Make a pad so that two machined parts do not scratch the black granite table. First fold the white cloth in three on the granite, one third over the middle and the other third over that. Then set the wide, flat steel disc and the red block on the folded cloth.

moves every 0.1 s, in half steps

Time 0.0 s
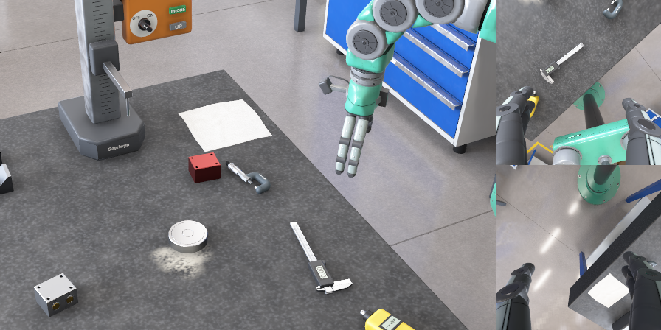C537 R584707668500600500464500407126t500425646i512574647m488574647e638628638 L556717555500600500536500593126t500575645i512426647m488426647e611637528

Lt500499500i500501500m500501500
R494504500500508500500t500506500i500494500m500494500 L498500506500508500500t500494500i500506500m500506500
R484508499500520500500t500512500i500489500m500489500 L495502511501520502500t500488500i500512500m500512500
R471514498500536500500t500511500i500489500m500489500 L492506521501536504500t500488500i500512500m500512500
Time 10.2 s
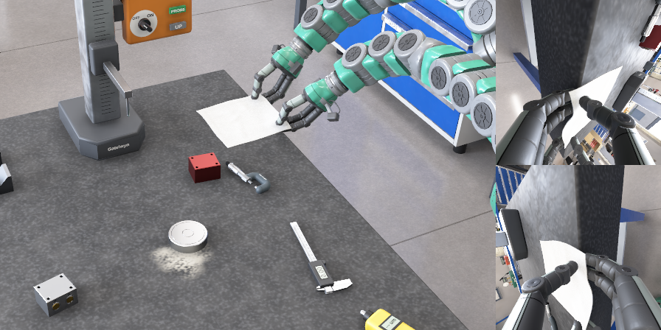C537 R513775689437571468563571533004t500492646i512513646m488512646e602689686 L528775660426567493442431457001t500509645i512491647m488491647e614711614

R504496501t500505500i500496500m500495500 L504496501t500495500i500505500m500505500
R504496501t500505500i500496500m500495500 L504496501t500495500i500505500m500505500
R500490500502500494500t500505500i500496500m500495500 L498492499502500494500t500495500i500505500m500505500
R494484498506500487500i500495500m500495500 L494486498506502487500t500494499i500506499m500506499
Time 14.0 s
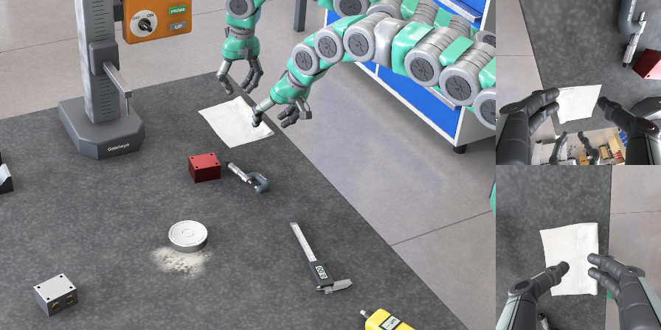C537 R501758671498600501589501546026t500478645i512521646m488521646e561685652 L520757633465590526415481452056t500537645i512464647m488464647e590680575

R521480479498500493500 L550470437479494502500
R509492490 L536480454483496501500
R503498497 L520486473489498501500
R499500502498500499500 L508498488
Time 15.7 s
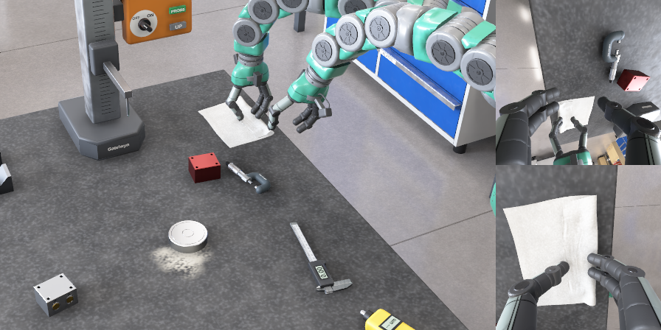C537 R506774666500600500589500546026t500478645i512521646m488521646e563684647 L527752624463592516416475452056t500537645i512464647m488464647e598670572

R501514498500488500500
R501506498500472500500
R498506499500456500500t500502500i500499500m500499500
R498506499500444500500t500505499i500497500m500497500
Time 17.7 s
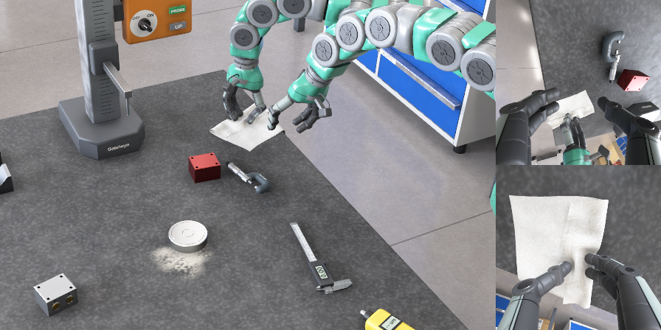C537 R503775665500600500412500548018t500482645i512517646m488517646e564694652 L527752624463592516416475452056t500537645i512464647m488464647e598670572

R498506499500434500500e501522511
R499506498500434500500e500514506
R499506498500434500500e496506501
R499506498501434498500e496504501
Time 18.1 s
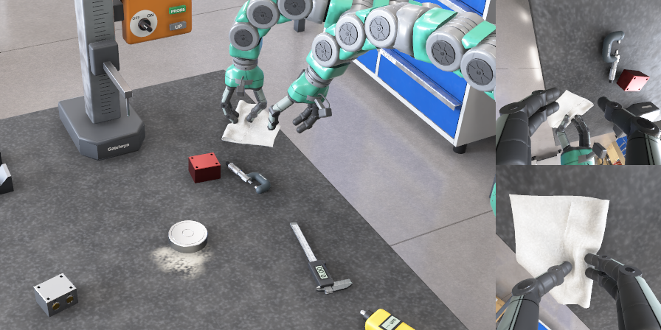C537 R503775664499600500400499502018t500482645i512517646m488517646e565696653 L527752624463592516416474452056t500537645i512464647m488464647e598670572

R499506498501434498500e496512505
R496506499500436500500e496506501
R498506499498442499500e497506503
R499506498501452498500e496504501
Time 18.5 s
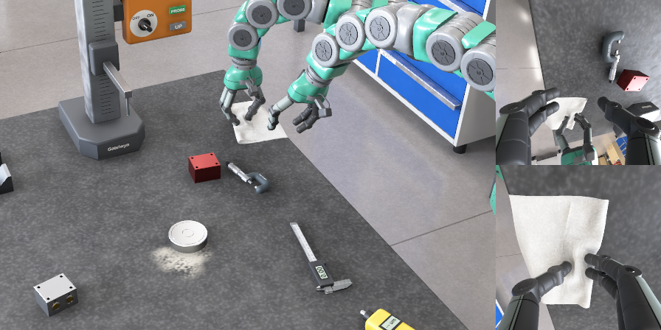C537 R502774664500600500409500459019t500482645i512517646m488517646e564697654 L527752624463592516416474452056t500537645i512464647m488464647e598670572

R500506500501466498500e495498496
R500506500500480500500e495494494
Re499496498
R501506498
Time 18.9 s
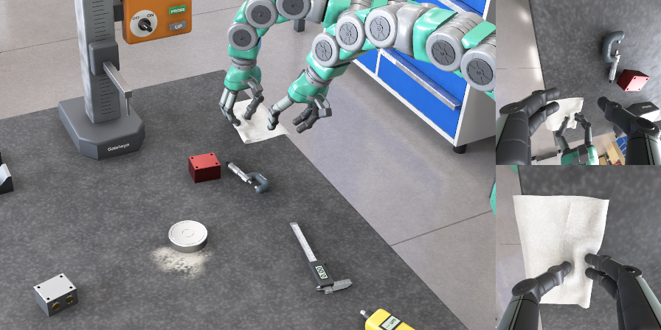C537 R502775664499600500415500448019t500482645i512517646m488517646e564696653 L527752624463592516416474452056t500537645i512464647m488464647e598670572

hold
hold
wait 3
R501506498501492498500
R502506499501484498500
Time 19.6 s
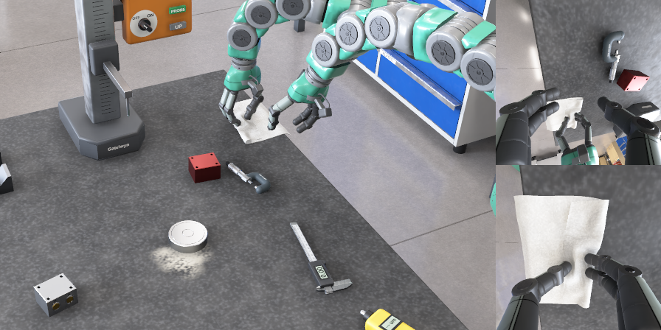C537 R502774664500600500417500445019t500481645i512517646m488517646e564696653 L527752624463592516416474452056t500537645i512464647m488464647e598670572

R502506501500484500500
R502506501500488500500m500501501
hold
hold
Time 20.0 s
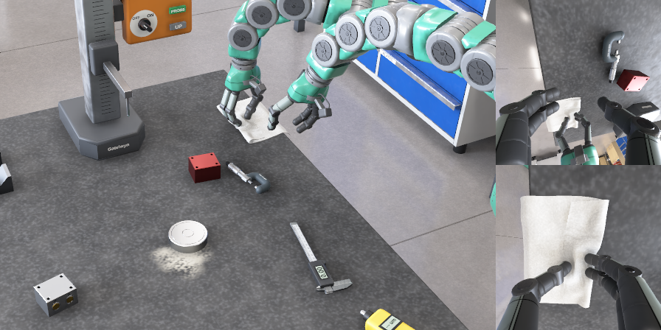C537 R502774664499600500421500439019t500481645i512517646m488517646e564697653 L527752624463592516416474452056t500537645i512464647m488464647e598670572

hold
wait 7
R503486503m500502501 L502504507498498501500
R505470506498506499500t500494501i500507501m500507501e503472497 L506508514497498503500e514508523
R505470510496532505500t500486501i500514501m500514501 L510510522498500506500e521512527
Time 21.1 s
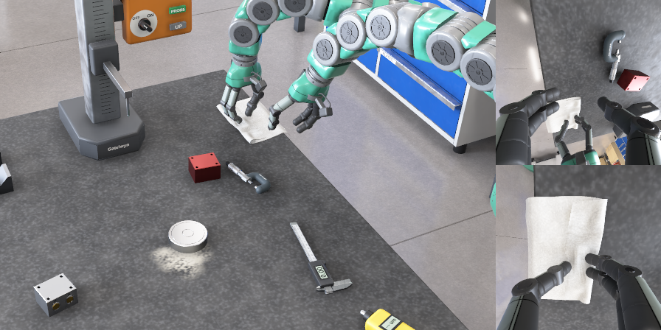C537 R503772665499600500420500439020t500481645i512518646m488518647e565694653 L527753625462592514416473452056t500537645i512464647m488464647e598671574

R507482512493560508500t500483500i500517500m500516500 L513514527498500508500e525512534
R511486520490574512500m500513500 L513516533495498511500e531510544
R511490520486578511500 L515516536495498511500e533512549
R512490522485580510500t500497500 L516518538495498511500e534518547
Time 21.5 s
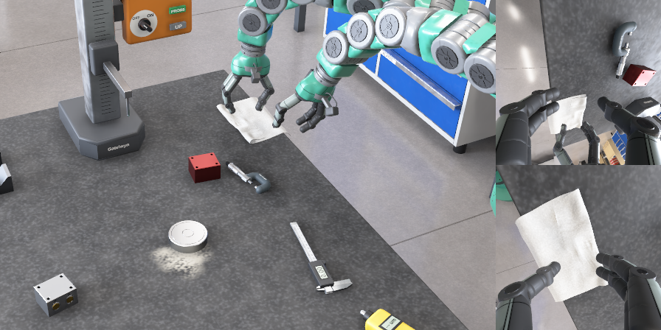C537 R504768668491599495401490487054t500464645i512535647m488535647e569683652 L531756632456589511419466453056t500537645i512464647m488464647e603675580

R513494520483580508500 L516518538495498511500e532520547
R511490520483578508500 L515518540494498513500e530524546
R515492521479578506500 L513518541494498513500e525532543
R512492522477578506500 L509520542494498513500e516540538
